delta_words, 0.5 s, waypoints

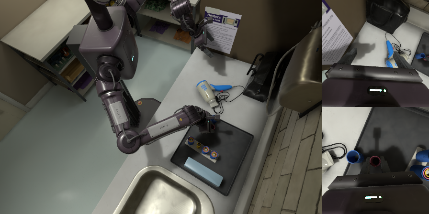R 170 969 337, 50 87 -4, -9 0 -100, 28. L 189 756 736, 64 77 -9, -15 0 -99, 110. Base. Camera 1907, -11 89 45, 99 12 0

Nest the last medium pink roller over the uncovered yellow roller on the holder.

R left 20 up 75 near 23 cw 2 close 4 L right 0 B500500500
